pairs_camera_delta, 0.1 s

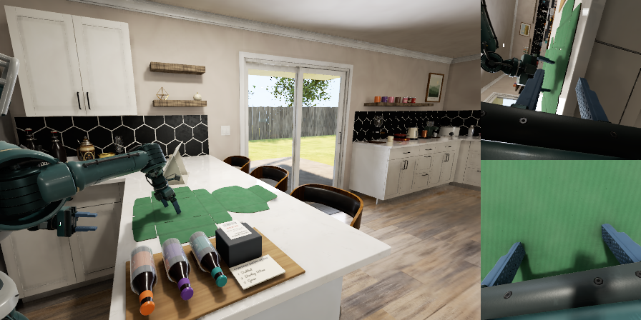R -339 236 1100, 24 87 42, 73 13 -68, 110. L -601 253 909, 98 7 18, -10 99 14, 46. Base. Camera 466, -1 -98 -20

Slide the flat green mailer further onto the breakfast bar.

R: position x=-3 y=+9 z=+1 rotation rx=+0.1 ry=+0.0 rz=-0.1 | L: position x=+0 y=+0 z=+0 | base forward=+0 left=+0 turn_left=+0.0
